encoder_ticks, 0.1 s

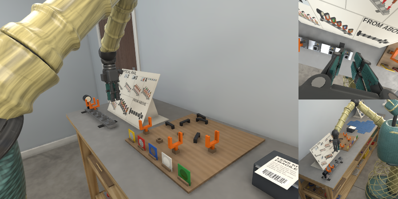R joints 130 11 45 101 -49 -56 84, 708 48 1019, -1 1 -100, -40 -92 0, 30. Torso joints 638. Base. Camera -7 -617 1284, 81 50 -30, 50 -86 -8
3528,2177,2564,3192,1492,1410,2998,30,638,0,0,2048

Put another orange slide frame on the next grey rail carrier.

3547,2228,2535,3245,1466,1422,2995,30,637,0,0,2048
